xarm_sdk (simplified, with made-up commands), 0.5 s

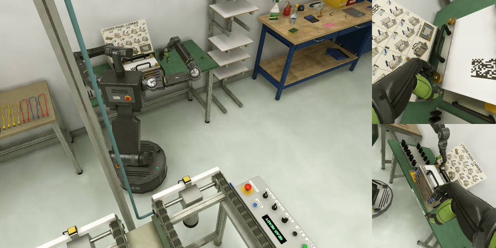R 338 -266 1172, 2 0 -100, 43 90 1, 46, tips 15 16 124, 21 78 125, 4 78 125, -13 78 122, -28 80 109. L 521 137 1019, 0 0 -100, -93 37 0, 44, tips 15 -18 125, 21 -76 125, 4 -77 125, -13 -77 121, -28 -78 110. Base. Camera -1540 -605 2442, 68 6 -73, 8 -100 -1
right.set_servo_cartesian([338.2, -266.0, 1171.8, 179.4, 0.7, 154.5])
right.set_gripper_position(411)
right.move_thumb(14.6, 16.2, 124.5)
right.move_index(21.4, 77.6, 125.2)
right.move_middle(3.6, 77.5, 125.2)
right.move_ring(-12.9, 78.0, 121.5)
right.move_little(-27.8, 79.8, 109.5)
left.set_servo_cartesian([520.5, 136.7, 1019.2, 180.0, 0.2, -112.0])
left.set_gripper_position(389)
left.move_thumb(15.3, -17.7, 124.5)
left.move_index(20.9, -76.4, 125.2)
left.move_middle(3.7, -76.8, 125.2)
left.move_ring(-12.7, -76.8, 121.1)
left.move_little(-28.0, -78.4, 109.5)
base.move(0.0, 0.0, 0.0)

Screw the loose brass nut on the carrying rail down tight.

right.set_servo_cartesian([339.3, -267.1, 1171.1, 179.4, 0.7, 154.5])
right.set_gripper_position(412)
right.move_thumb(14.4, 16.0, 124.5)
right.move_index(21.4, 77.5, 125.2)
right.move_middle(3.8, 78.0, 125.1)
right.move_little(-28.0, 80.2, 108.9)
left.set_servo_cartesian([519.7, 129.4, 1019.9, 180.4, -0.1, -81.4])
left.set_gripper_position(387)
left.move_thumb(15.2, -17.8, 124.5)
left.move_index(20.9, -76.1, 125.2)
left.move_ring(-12.7, -76.9, 121.1)
left.move_little(-27.9, -77.8, 109.2)
